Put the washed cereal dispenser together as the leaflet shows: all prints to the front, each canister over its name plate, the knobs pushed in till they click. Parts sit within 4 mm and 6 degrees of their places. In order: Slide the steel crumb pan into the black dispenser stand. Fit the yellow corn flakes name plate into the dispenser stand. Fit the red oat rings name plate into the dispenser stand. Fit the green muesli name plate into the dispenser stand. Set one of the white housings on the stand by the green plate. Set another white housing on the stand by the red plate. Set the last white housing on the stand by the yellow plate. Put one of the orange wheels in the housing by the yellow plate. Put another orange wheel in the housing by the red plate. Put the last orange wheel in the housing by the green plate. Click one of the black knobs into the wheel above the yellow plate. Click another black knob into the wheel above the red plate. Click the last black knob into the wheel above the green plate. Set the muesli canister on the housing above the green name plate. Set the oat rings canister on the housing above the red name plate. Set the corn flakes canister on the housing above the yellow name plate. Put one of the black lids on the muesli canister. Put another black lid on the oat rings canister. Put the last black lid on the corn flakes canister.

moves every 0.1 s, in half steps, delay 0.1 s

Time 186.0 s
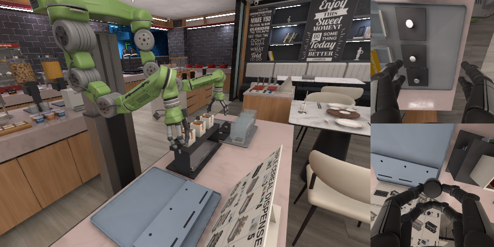C523 R494580400522597486532507595031t519478646i518524646m482505640r482495640e417549434 L558601546500600500416500554118t518566647i518433647m482433647r482567647e482546535

R454512569481500470500
R455512567481500470500
R458510564481500470500
R461512562480500468500
R465512560480500468500
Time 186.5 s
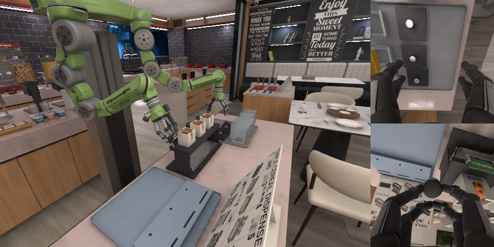C523 R482582419549580467536516592031t519478646i518524646m482505640r482495640e379558446 L558601546500600500416500554118t518566647i518433647m482433647r482567647e483546535

R468512558481500467500
R471512556481498467500
R476512555480498468500
R481512552480498468500
R486512549480500468500
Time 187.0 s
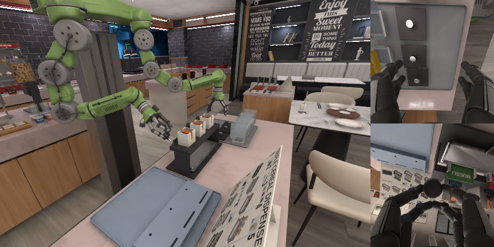C523 R477584433568558455540521589031t519478646i518524646m482504640r482495640e362556438 L558601546500600500416500554118t518566647i518433647m482433647r482567647e483546535

R488514545480500468500
R493512545480498468500
R495512544480498468500
R493510542481500467500
R497512540481500467500
